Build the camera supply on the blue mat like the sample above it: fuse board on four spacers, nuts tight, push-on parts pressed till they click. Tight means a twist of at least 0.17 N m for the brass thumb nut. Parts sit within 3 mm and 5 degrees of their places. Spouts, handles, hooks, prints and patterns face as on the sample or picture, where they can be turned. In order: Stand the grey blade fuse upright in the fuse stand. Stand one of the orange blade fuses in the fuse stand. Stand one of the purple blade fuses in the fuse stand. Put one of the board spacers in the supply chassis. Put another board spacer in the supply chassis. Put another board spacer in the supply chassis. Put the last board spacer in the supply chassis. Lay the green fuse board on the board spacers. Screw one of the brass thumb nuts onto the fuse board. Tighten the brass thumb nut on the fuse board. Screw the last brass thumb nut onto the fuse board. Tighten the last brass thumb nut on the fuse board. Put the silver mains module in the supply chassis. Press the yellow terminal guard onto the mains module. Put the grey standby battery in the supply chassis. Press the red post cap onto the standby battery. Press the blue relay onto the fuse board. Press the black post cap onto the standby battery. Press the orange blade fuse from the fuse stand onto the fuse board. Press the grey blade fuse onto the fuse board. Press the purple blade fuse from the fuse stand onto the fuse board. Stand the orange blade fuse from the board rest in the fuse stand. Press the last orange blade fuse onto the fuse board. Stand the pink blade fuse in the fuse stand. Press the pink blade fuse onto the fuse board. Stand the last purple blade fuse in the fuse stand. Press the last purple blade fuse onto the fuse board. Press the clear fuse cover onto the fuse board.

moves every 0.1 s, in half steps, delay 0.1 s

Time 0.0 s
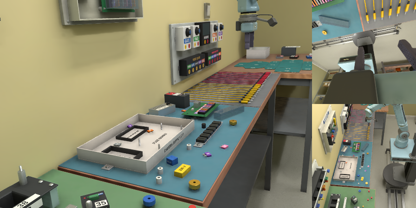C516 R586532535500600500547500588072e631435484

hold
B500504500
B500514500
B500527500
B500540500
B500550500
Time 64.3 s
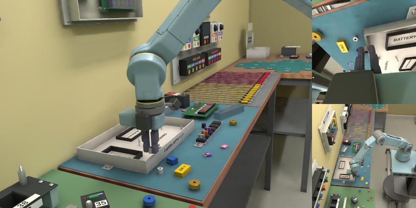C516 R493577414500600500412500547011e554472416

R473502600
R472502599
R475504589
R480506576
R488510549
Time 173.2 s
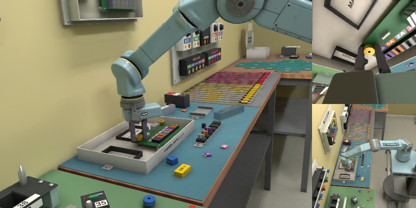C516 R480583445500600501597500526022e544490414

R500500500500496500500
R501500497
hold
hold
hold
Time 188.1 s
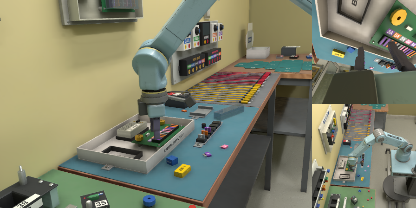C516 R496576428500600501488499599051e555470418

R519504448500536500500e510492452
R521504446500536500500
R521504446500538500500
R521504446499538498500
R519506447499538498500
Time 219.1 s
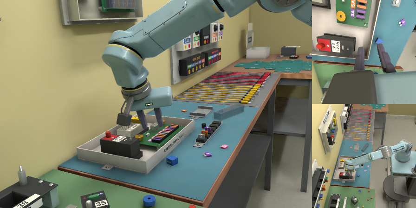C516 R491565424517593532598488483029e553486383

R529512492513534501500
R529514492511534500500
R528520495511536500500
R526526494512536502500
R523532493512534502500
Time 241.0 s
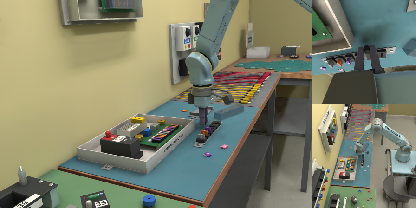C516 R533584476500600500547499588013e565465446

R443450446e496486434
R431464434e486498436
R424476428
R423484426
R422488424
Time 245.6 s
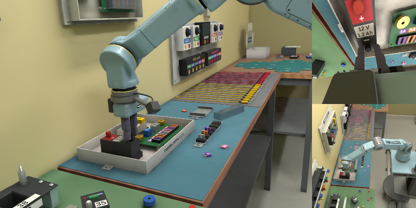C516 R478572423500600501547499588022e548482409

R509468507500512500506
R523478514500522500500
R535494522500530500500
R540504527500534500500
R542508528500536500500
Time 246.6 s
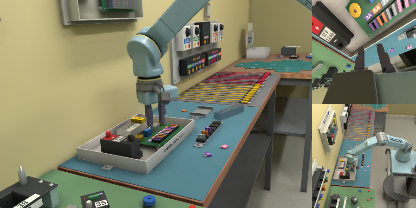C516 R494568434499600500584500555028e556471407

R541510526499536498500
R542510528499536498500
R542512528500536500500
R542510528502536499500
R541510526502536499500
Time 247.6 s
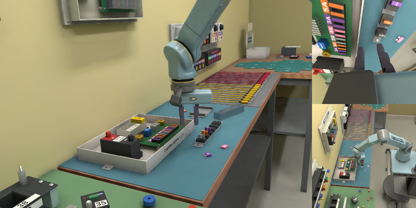C516 R517574448500600501599500488028e560466409

R540512527500536500500e499502503
R535512522500530500500
R530514520500526500500
R521514513499520498500
R511512506499512498500
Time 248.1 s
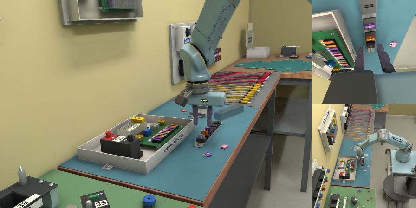C516 R527577455500600501591501458028e560466411

hold
R501502502
hold
hold
R500518500500502500500
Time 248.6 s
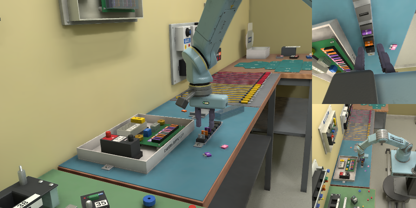C516 R529579456500600500589500453028e559467411

R502534499
R502530499
R504512498
R504504498
hold
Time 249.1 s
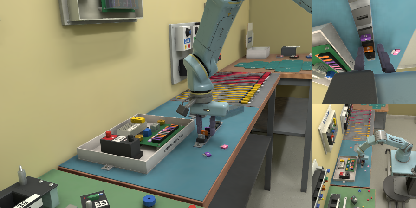C516 R529585456500600501588500453028e556470413

hold
R500498500500500500472
hold
hold
hold
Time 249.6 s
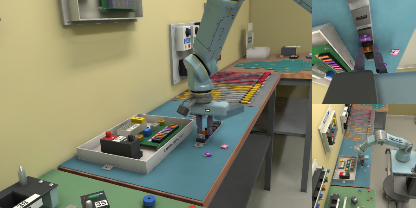C516 R529584456500600501588500453018e556470413

hold
hold
hold
hold
R500488500
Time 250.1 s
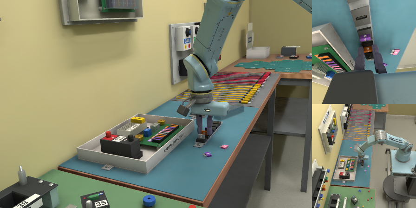C516 R529584456500600500588500453017e556470413

R498474501
R487460505
R473456514
R447468529
R423484543
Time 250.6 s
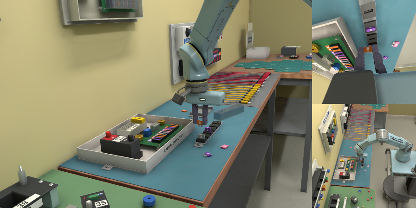C516 R525576458500600500588500453017e559466411

R418500548
R432508540501500502500
R454512526
R475514513
R489510505
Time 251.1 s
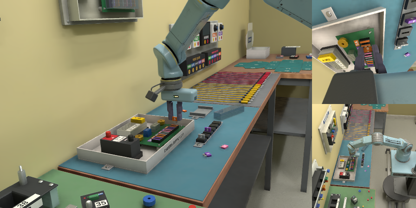C516 R508577468500600501588500453017e551477417

hold
hold
hold
R500504500
R500508500
R500510500
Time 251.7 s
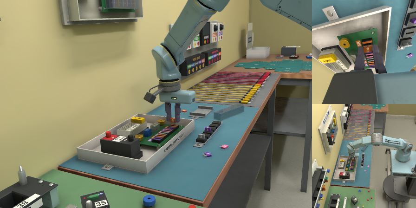C516 R507578468500600501588500453017e550478418

R500510500
R502514499
R502520499
R502526499
R502530499
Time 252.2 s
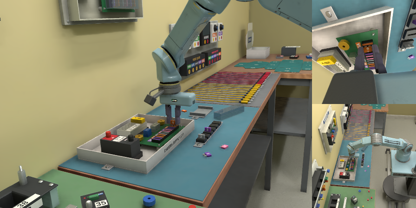C516 R507579468500600501588501453017e549479418

hold
R502522499
hold
hold
R502508499
R500498500
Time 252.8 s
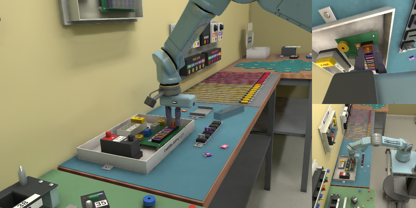C516 R507581468500600501588500453017e549480419

R500496500
hold
hold
R500500500
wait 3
R500500500500500500510
hold
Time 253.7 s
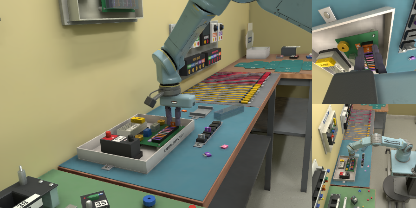C516 R507581468500600501588500453018e549480419

hold
hold
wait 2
R498496501
R496492502
R496482502
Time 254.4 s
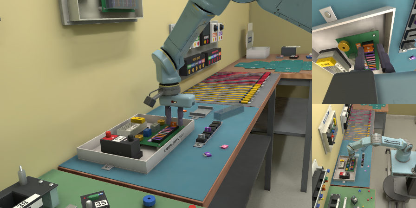C516 R507580468500600501588500453028e549480419

R499474498
R512468488
R528472473
R549490451
R563510434
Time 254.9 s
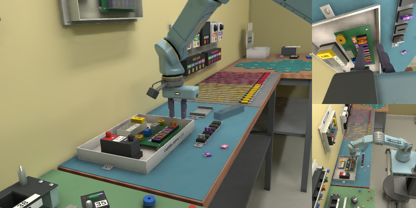C516 R511573464500600501588501453028e553474416

R567518433
R557518444
R538518462
R520518481
R508512492
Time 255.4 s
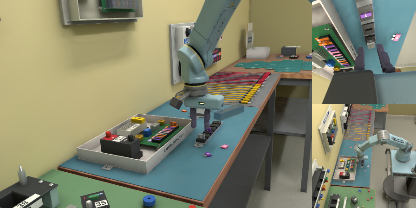C516 R525578450500600501588501453028e559466407

R501504497
hold
hold
R500518500
R500534500
R502528499
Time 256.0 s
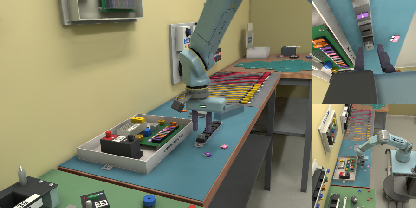C516 R525580449500600501588501453028e558468407

R504512498
R504504498
hold
hold
R500500500500500500472
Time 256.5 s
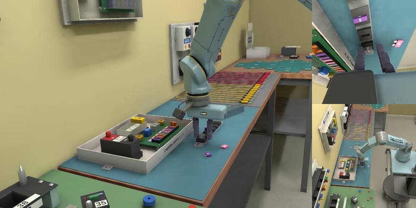C516 R526585449500600501588501453028e557470408

hold
hold
hold
hold
hold
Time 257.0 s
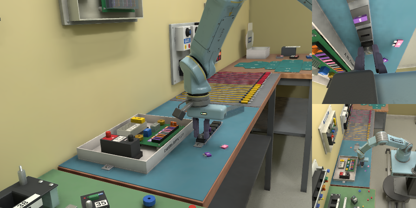C516 R526585449500600501588501453018e557470408

hold
hold
R500490500
R500480500
R496468502
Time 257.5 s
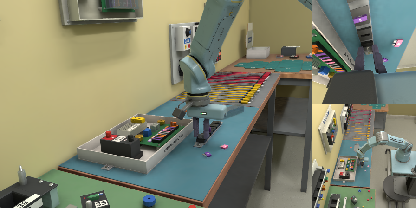C516 R526584449500600501588501453017e557469408

R488460503
R461464506500502500500
R433474511
R417490513500502500500
R416500516500504500500
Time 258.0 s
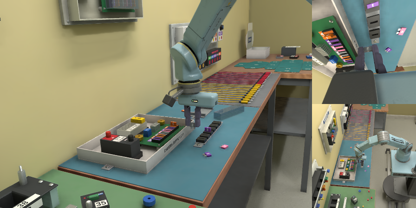C516 R518575450500600501588500452017e558468406

R427506513
R441510510
R463510505
R479512502
R492508501
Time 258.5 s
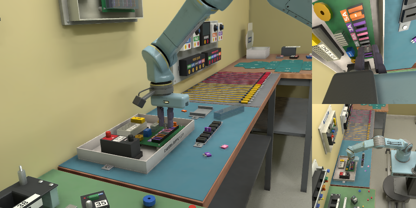C516 R500576453500600501587500450017e550479408

hold
hold
hold
R500504500
R500508500
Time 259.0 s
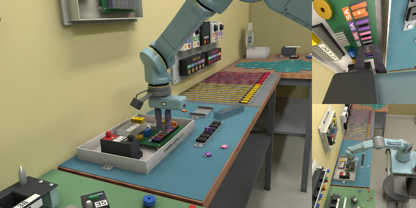C516 R499577454500600501587500450017e550480409

R500510500
R502510499
R502514499
R502522499e492516497
R500526500e492518497
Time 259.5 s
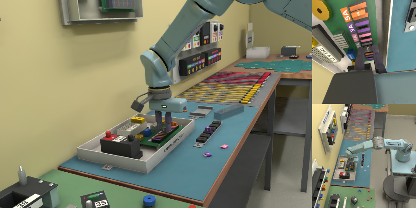C516 R499579454500600501587501450017e549481409

R502530499e491518499
R502528499
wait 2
R502532499
R502536499
hold
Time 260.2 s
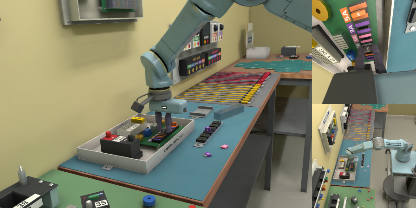C516 R499581454500600501587501451018e548483409

hold
R500512500
R500500500
R500496500
hold
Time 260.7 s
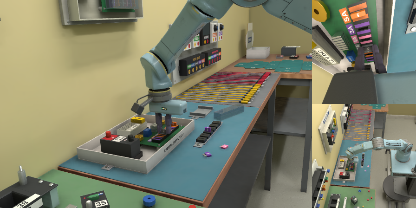C516 R499581454500600501587500451017e549482409

hold
R500500500
hold
hold
hold
R500500500500500500510
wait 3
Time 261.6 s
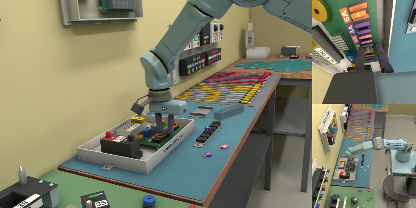C516 R499581454500600501587501451028e548482409

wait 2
R498496501
R496492502
R497484503500502500500
R501476502
R510468502
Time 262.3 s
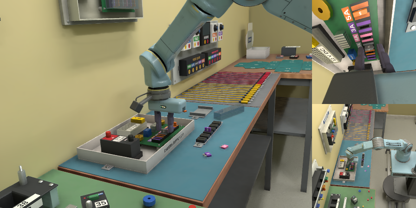C516 R499579454500600501587501450028e549482409

R526466506500498500500
R554482514
R582502520500498500500
R595512525500496500500
R598514526
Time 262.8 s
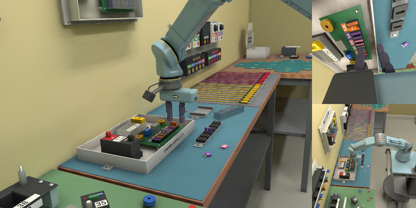C516 R510574457500600501587501451028e555472410

R588516524499498498500
R572516517499498498500
R548516510500498500500
R526516506
R510510502
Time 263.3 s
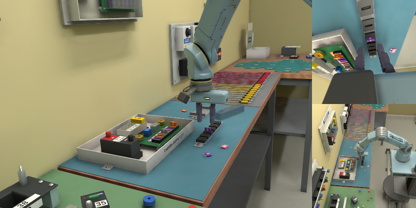C516 R531578462500600501588501453028e560465417

hold
hold
hold
R498518501
R500534500500502500500
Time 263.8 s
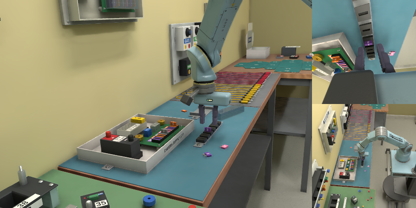C516 R532579463500600501588501453028e560465418

R503528501
R504514498
hold
R502502499
R502500499500500500472
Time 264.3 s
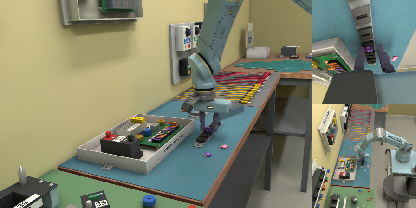C516 R533585462500600501588500453028e557468420

hold
hold
hold
hold
hold
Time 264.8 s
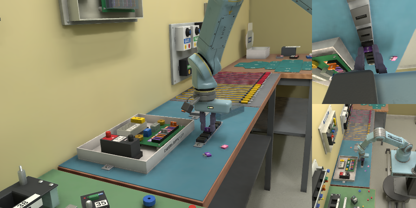C516 R533585462500600501588500453018e557468420

hold
hold
R500490500
R498478501
R494466500
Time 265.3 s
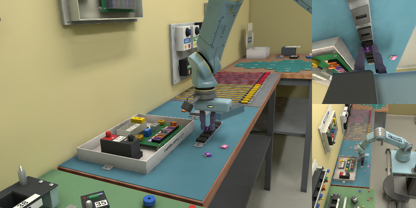C516 R533583462500600501588500453017e558468419

R485460500
R459464500
R429474502
R412490502
R412502502500502500500
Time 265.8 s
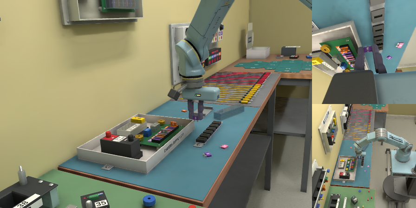C516 R521574463500600501588500452017e559466415

R424508504
R436508503
R460510502
R480512500
R494508500
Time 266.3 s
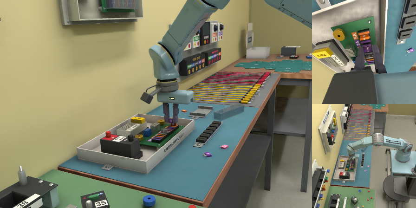C516 R505577463500600501588500452017e551477415

hold
R500500500
hold
R500502500
R500506500
R500510500
R500510500
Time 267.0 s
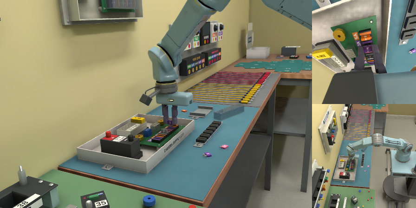C516 R504578463500600501588500452017e550478416

R500508500e496510495
R500514500
R502520499
R502524499
R502530499
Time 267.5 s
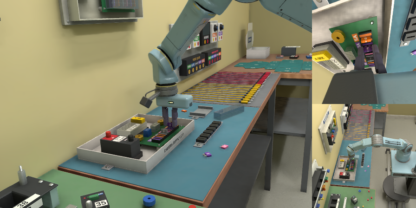C516 R504579463500600501588501452017e549480415

hold
hold
hold
R500508500
R500498500
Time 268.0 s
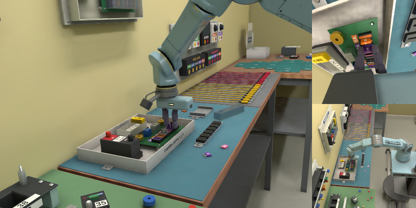C516 R504581463500600501588500452017e549481415

R500496500
R500494500
hold
hold
R500500500
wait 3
R500500500500500500510
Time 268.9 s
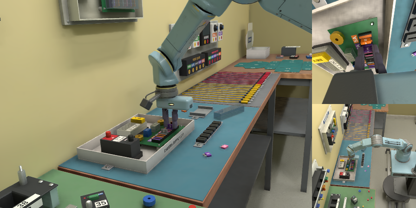C516 R504581463500600501588500452017e549481415

hold
hold
hold
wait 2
R498496501
R494490502
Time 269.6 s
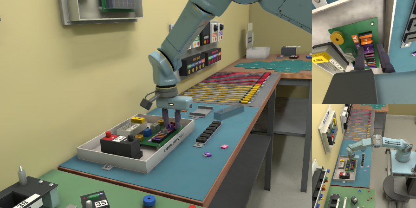C516 R504581463500600501588501452028e549481415

R497482503500502500500
R501476508502502499500
R509478537508506494500
R518486568514510487500
R524496594519514483500
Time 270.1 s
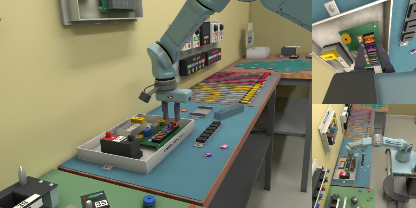C516 R505575469503600505586500449028e550479416

R526502602521516483500
R527508606521516483500
R529508605521516483500
R529506605521516483500
R527506606523516482500
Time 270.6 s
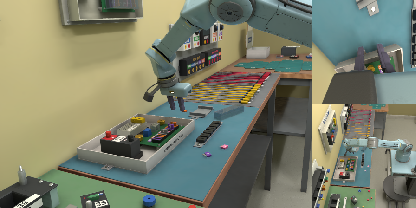C516 R513576497521595522577497436028e544491424

R528506603523516482500
R528508601522516484500
R525516589518514486500
R520522572514510487500
R512524543510506493500
